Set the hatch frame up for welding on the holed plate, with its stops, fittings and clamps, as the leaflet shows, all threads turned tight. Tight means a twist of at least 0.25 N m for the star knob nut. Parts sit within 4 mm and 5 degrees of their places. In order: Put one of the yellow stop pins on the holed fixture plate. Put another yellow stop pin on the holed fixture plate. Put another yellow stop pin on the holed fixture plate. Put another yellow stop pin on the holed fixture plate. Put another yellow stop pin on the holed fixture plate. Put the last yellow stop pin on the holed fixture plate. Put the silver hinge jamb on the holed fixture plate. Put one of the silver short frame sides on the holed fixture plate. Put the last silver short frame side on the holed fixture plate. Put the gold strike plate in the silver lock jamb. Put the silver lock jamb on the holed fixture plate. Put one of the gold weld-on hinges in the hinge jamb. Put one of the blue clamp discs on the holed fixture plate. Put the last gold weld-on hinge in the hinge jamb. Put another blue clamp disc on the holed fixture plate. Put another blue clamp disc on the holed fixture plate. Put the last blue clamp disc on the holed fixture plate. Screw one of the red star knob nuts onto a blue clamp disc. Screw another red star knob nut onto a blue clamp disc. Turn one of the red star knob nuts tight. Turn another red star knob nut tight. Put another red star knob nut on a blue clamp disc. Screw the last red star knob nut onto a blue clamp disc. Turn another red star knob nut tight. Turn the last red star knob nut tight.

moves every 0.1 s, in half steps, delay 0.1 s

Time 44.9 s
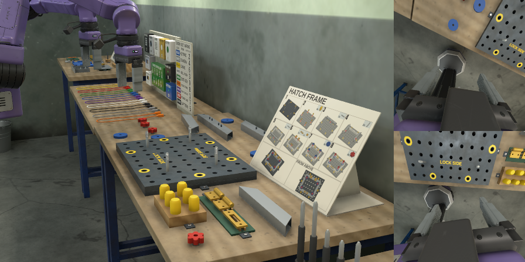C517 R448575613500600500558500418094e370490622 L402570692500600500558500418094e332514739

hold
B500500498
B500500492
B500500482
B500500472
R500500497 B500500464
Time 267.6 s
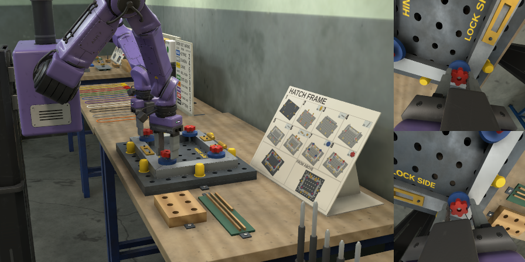C517 R476627601500600500582500443049e456505553 L453627663500600500413500451037e416537730

R500500500499348499500e534556428
R500500500499342499500
R500500500499342499500
R501500499500342500500
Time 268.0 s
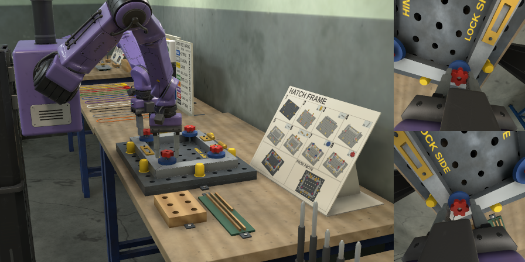C517 R476627601500600500599500515049e461513543 L453627663500600500413500451037e416537730

R501500499500342500500e520556448
R501500499500342500500
R500500500499340499500e517556457
R500500500499340499500
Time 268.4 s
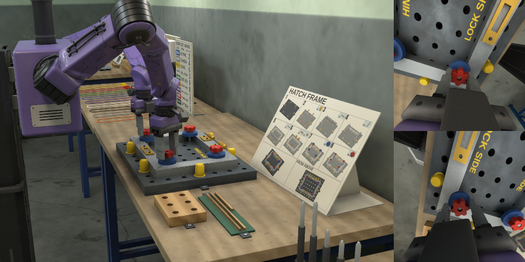C517 R476627601500600500547500588049e465523533 L453627663500600500413500451037e416537730

R500500500499340499500
R500500500500342500500
R500500500500352500500e507542472
R500500500500374500500
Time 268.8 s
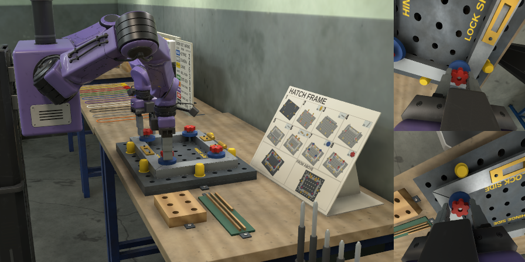C517 R476627601500600500466500594049e467530529 L453627663500600500413500451037e416537730

R500500500500406500500
R500500500500444500500
hold
hold
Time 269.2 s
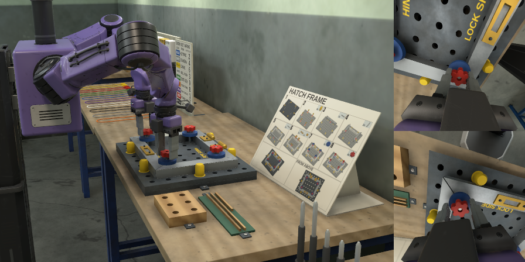C517 R476627601500600500425500567049e467533527 L453627663500600500413500451037e416537730

hold
hold
R500500500500500500479
hold
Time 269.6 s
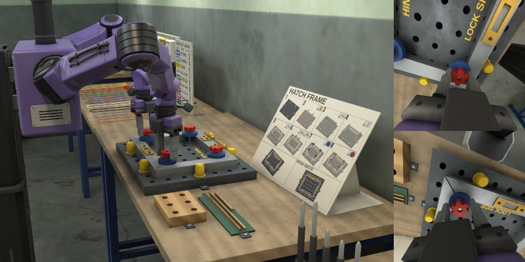C517 R476627601500600500424500565049e467533527 L453627663500600500413500451037e416537730

hold
hold
R501500499500524500500 L500502500500524500500
R501500499500564500500e498488507 L500502500500568500500
R501500499500604500500 L500502500500610500500
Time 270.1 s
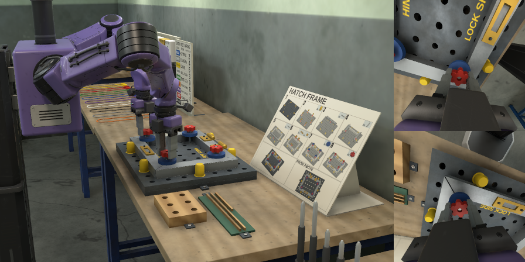C517 R476627601500600500427500568037e467533527 L453627663500600500411500455037e416536730

R501500499500632500500 L500502500500638500500
R501500499500644500500e492462524 L500502500501650499500
R501500499500648500500 L500502500501656499500
R501500499500650500500 L500502500501658499500
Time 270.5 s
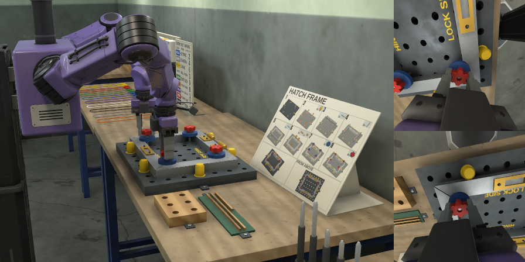C517 R476627601500600500473500596037e467529530 L453627663500600500401500512037e416535729

R503500497501650499500e487456531 L500502500500658500500
R503500497501650499500 L500502500500658500500
R503500497501650499500 L499502499501656499500
R503500497501650499500e483450540 L499502501501656499500
